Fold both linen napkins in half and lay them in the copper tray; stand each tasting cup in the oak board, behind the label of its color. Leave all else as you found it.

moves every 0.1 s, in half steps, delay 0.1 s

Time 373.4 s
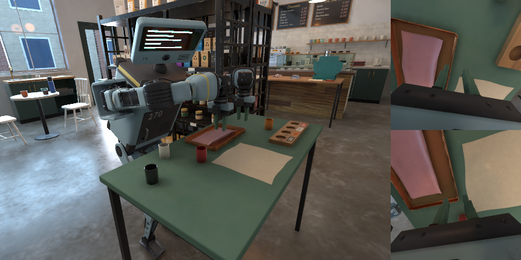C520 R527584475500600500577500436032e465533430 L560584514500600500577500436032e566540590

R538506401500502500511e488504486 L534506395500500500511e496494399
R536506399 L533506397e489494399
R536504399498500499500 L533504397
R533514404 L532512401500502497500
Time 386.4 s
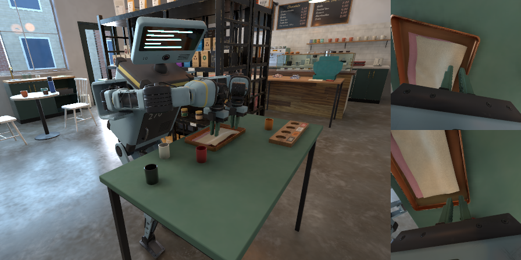C520 R519591480495600504577506437015e464534428 L548597523495600504577506437015e565541596

R459448449495500494500 L431520468495500494500
R461458455 L444530468
R469470464e461482475 L466532469
R481480473499500502500e474484485 L487528470500500500500e501512458
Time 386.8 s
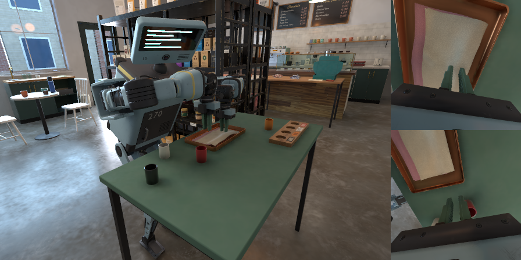C520 R509580470500600501577500436015e452529419 L534601517500600500578500437015e566543586

R489490484 L507520470
R495492494 L522510471
L525508477
R500500500 L525502481
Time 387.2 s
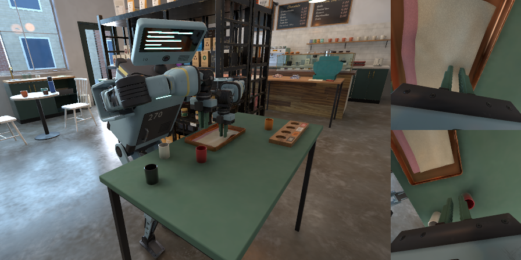C520 R506577466500600500577500436015e448527417 L534606510500600500578500437015e567545579

L518500486
L512500491
L506500495
hold
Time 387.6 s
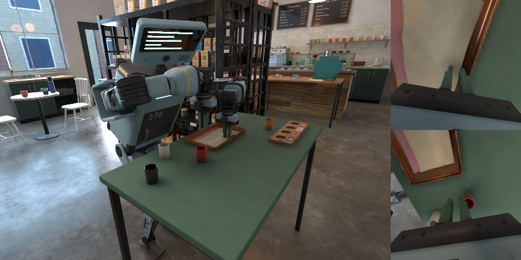C520 R506577466500600500577500436015e448527417 L538606507500600500578500437015e567546578

hold
hold
L500494500
R500500500500500500503 L500486500500500500503
L501474498
